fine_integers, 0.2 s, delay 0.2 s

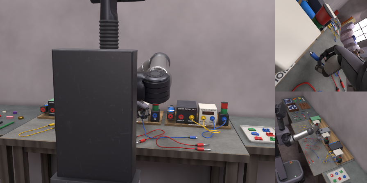R 527 -60 44, -1 1 -100, -5 -100 -1, 0, tips 14 30 90, 17 43 92, 6 38 53, -8 36 47. Base. Camera -897 -241 469, 97 14 -19, 15 -99 1
52668,-6018,4357,-31347,847,157,0,1411,3039,8985,1658,4267,9153,583,3764,5282,-816,3582,4720,0,0,0

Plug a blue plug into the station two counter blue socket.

54301,-5941,4364,-31383,1419,345,52,1611,4238,8356,1812,3092,8339,583,3767,5274,-812,3510,4791,-1,-5,0
